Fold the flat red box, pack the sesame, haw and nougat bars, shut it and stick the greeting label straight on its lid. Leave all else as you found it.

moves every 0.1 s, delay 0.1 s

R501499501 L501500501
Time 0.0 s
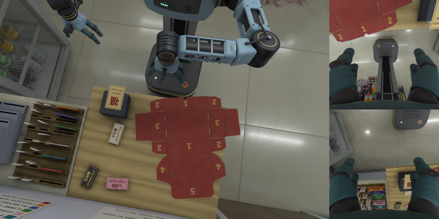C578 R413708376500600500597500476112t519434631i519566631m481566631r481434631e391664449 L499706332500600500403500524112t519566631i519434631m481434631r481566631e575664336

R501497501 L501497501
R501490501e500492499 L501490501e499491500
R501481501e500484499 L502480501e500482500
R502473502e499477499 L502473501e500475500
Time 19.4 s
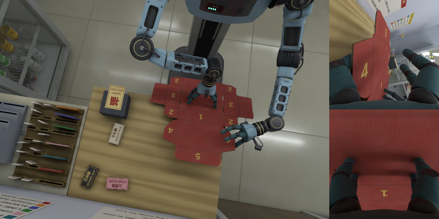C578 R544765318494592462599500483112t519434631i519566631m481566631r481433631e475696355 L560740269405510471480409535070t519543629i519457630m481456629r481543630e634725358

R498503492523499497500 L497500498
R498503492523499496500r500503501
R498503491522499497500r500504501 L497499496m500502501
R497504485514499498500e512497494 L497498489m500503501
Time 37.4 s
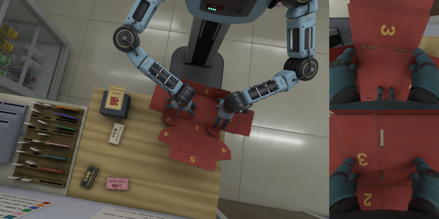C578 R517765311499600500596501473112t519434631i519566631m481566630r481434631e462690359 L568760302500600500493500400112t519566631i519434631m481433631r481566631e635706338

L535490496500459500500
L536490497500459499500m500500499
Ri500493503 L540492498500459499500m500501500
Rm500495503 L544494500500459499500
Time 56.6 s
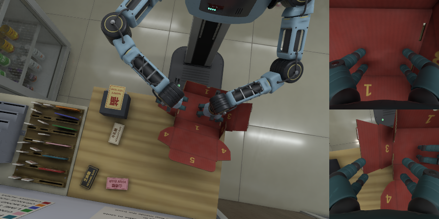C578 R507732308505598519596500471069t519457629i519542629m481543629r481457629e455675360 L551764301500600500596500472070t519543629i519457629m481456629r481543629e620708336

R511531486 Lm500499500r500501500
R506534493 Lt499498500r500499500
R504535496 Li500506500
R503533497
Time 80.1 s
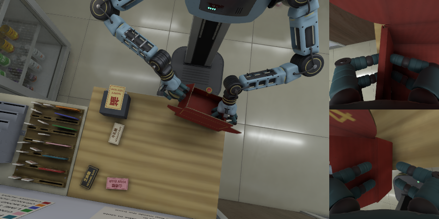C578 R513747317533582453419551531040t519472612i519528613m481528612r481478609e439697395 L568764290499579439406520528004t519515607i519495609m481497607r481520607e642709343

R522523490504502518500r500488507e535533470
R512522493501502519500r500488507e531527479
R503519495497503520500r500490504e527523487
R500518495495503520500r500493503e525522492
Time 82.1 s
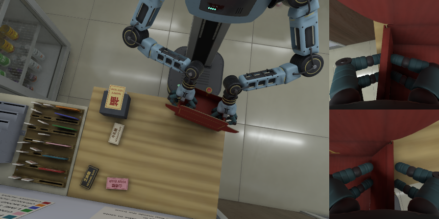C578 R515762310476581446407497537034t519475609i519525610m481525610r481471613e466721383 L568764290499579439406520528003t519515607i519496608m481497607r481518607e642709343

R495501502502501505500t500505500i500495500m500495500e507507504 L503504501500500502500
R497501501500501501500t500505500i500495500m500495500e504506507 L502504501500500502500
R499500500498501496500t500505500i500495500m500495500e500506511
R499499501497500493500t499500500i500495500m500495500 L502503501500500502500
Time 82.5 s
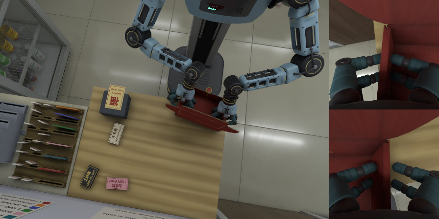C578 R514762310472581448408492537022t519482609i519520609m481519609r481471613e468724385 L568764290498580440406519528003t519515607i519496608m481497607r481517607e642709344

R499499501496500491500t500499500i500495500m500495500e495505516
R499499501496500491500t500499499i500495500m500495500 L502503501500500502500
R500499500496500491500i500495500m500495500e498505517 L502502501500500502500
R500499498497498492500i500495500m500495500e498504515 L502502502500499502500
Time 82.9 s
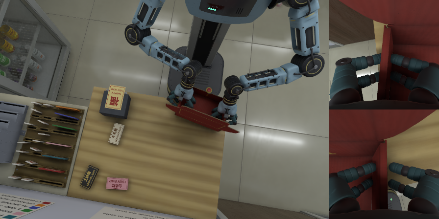C578 R514762311479581445407501538018t519480610i519515609m481514609r481471613e467725389 L568764290497580440406518528003t519515607i519496608m481497607r481517607e642710344

R499499496498496494500i500495500m500495500 L502502503500498502500
R499499494498495495500i500495500m500500499e497502511 L502502505500497502500
R499499493498494495500t500501499i500495500e498502509 L502502506500497502500
R499499493498494495500t500506497i500495496m500493495r500509497e498503510 L501502506500497502500
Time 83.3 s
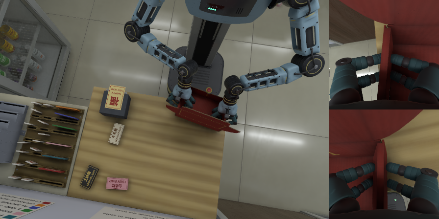C578 R514761309487581443406509534015t519479610i519510609m481511610r481471613e466726393 L568764290497580440405517526003t519515607i519496608m481497607r481517607e643710344

R499500494498494495500t500510493i500489490m500486490r500517492e498502508 L501502506500497502500e500508506
R499500494499494499500t500514490i500485485m500482485r500523487e501502504 L500502507500497502500e499510508
R499501493500494502500i500486487m500483487r500519489e504502499 L500501507499498501500m500514486r500490494e499511509
R499501493501494505500t500512492i500487489m500484488 L500501507499498501500e499510509
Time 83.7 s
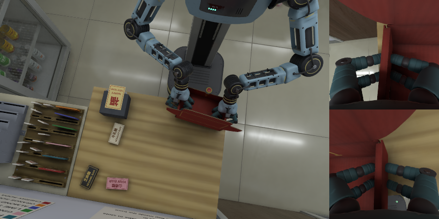C578 R514761307495580441405514527011t519480608i519508607m481510608r481476612e465727396 L569764292500580441404515522003t519515607i519496608m481497607r481517607e642711345

R500501493501494506500r500517491 L500501507499498501500e499509509
R500501493501494507500 L500501507500498502500e499509509
R500501494501495507500 L499501508499498502500e499509508
R500502496501496505500 L499501507499499502500e500507506
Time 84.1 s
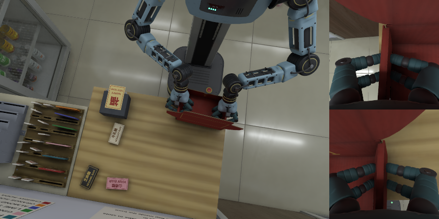C578 R513762304495581441402508520010t519482608i519508608m481509608r481476611e466726394 L569764293502580441403515517003t519514607i519495608m481497607r481517608e641714348

R500501498t500510494i500485487r500518490
hold
hold
hold
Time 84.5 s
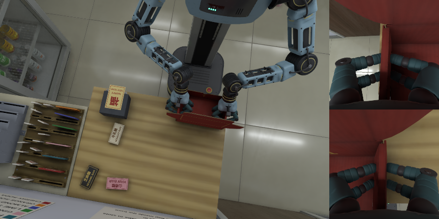C578 R513762303494581442402505517010t519482607i519509608m481509609r481476611e466726392 L569763294503581441402515515003t519514607i519495608m481497607r481517608e641716349

R501500501499500498500
R501499501498501493500
R502498501497501489500
R502498501497502488500
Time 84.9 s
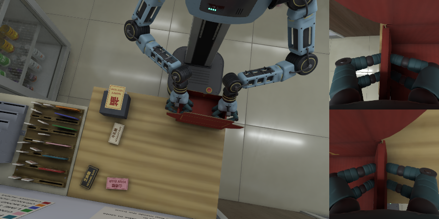C578 R513762303498581441402510518010t519482608i519508608m481510609r481476611e466726394 L569763294503581441402515515003t519514607i519495608m481497607r481517608e641716349

R502498500497502487500
R503498500498502488500i500487488r500513492
R503498500499502495500
R503499500501502504500i500489489r500507495
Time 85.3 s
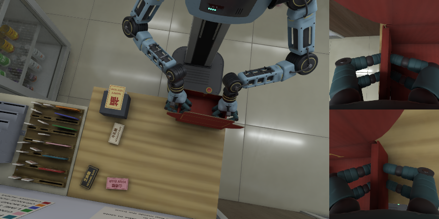C578 R513762303508579439404523518007t519482608i519505607m481510608r481484610e463726398 L569763294503580441402515515003t519514607i519495608m481497607r481517608e641716349

R503500500502502510500 L498502503
R503501500503501513500 Lt500490494i500515486m500514485r500489492
R503502500503501514500
R502502500503501514500
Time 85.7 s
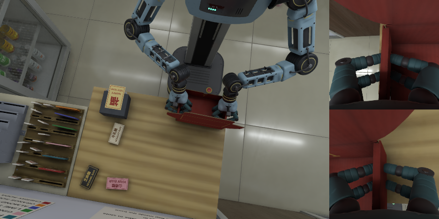C578 R513762303496581441402509519006t519483607i519505607m481508607r481483609e466727394 L569764294503581441402515515003t519514607i519495609m481497607r481517608e641716349

hold
R503500501501501505500
R503500501
hold
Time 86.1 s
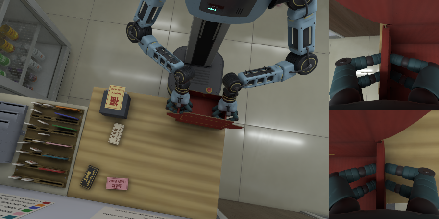C578 R512762303489581442402501520005t519484607i519506607m481507607r481483609e468727392 L569764294503581441402515515003t519514607i519495609m481497607r481517608e641716349

hold
R503499500500500496500i500487487e497498500
R504498500499500491500e493497505
R504498500498500487500
R504497500497501485500i500488488r500506497
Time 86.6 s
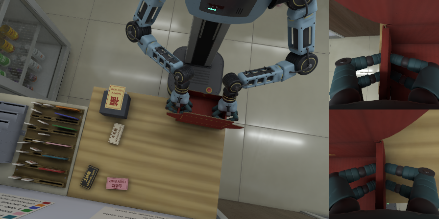C578 R513762303494581441402507519004t519484607i519505606m481507607r481484608e466726394 L569764294503581441402515515003t519514607i519495609m481497607r481517608e641716349

R505497501497501484500i500489489r500504499
R505497500497501486500
R504499500499501496500i500491491m500487490r500502500
R504500499501501508500
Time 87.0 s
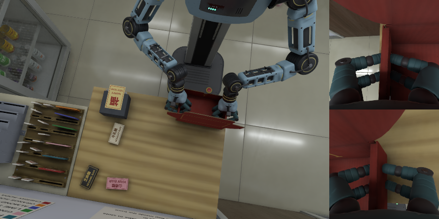C578 R513762304506579439404521518004t519483607i519504606m481508607r481486608e464726397 L570763294502581441402515516003t519514607i519495609m481497607r481517608e641716349

R503502500503502517500m500486489
R503502500504502519500e516503478
R503501501503502514500
hold
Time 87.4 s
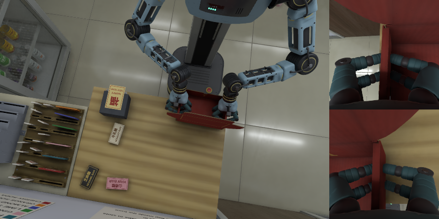C578 R512762303494581441402507519003t519484607i519504605m481506606r481486609e467727394 L570764294503581441402515516003t519514607i519495609m481497607r481517608e641716349

hold
hold
R504501500501500504500t500506496i500491492m500491492r500502499
R503501500502500507500t500504497i500493494m500493494r500499501
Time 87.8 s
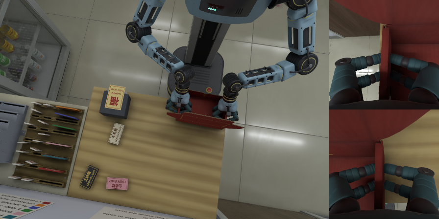C578 R512762303489581442402500520003t519485606i519505606m481505606r481485609e468727392 L570764294503581441402515516003t519514607i519495609m481497607r481517608e641716349

R503501500502501510500t500503498i500494495m500494496r500497502
R503500501502501511500t500502498i500495495m500495496r500496502
R503501501502501512500t500501499i500495496m500496497r500496502
R503501501502500511500i500495496m500497497
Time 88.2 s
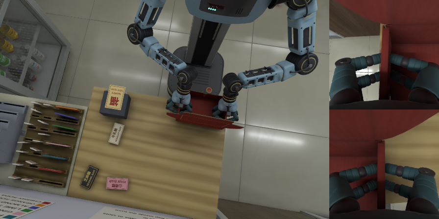C578 R512763303481581444402491520004t519485606i519506606m481505607r481482610e470727389 L570764294503581441402515516003t519514607i519495609m481497607r481517608e641716349

R503503501502500509500i500495497m500498498r500501499
R503506501501500506500t500500499i500495497m500499499
R502508501501501505500t500499500
R501511501501501504500i500495497r500501499
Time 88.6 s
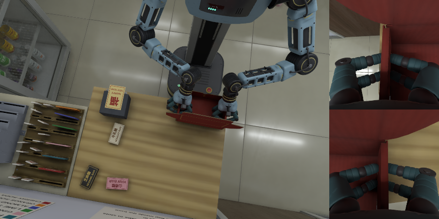C578 R511763304474580445404481519006t519485606i519507607m481504606r481480611e472727387 L570764294503581441402515516003t519514608i519495609m481497607r481517608e641716349

R501513501501501505500t500501499i500496497m500499498
R500515501500500505500i500496498r500500499
R500515501t500501500
Ri500496499
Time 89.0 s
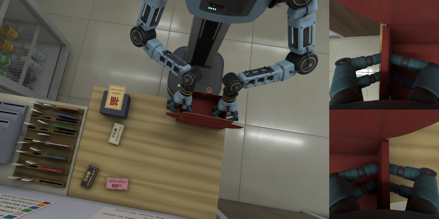C578 R511764304472580447404478519006t519484607i519507606m481504605r481480610e473727386 L570763294503581441402515515003t519514608i519495609m481497607r481517608e641716349

Rr500501500
R500513500
Li500515487m500514484
hold
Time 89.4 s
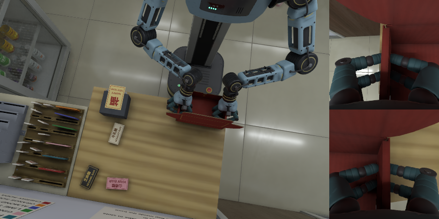C578 R511764304472581449404478518006t519485607i519507606m481504605r481480610e473727386 L570763294503581441402515515003t519514608i519495609m481497607r481517608e641716349

hold
R501508499495501499500t500502498i500493496m500497498r500505498 L497501501499502503500t500492494i500514489m500513486r500491493
R503504499494501495500e494500506 L497500500500503504500t500492495i500513490m500512487r500493494
R504500499494501492500t500503498i500493495m500496497r500505497 L497500498500504505500t500493495i500512491m500511488r500494495
R505496499494500491500r500504498 L497499497500504505500t500493496i500511492m500511489r500495496
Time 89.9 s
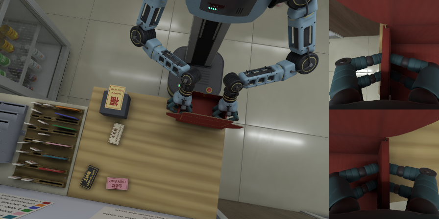C578 R512764304477582448403485519006t519485606i519507606m481504605r481482610e471727387 L569764294500581441402512517003t519515608i519495609m481497607r481517608e642716349

R505496500495500493500 Lt500494496m500510490
Rr500502499 L498499500499501503500i500510493r500495496
Rm500494495 Li500510494
Rr500501500 Li500509494
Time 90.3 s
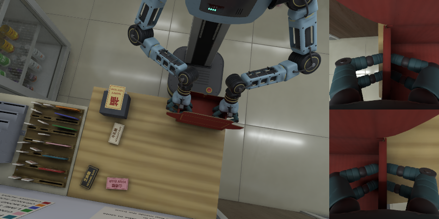C578 R512764303482582445402491520005t519486606i519507607m481505606r481483609e470727389 L569763293496581441402509519004t519515608i519495608m481497607r481518608e644715350

Ri500493495
hold
B506498501
R504499501 B517494503
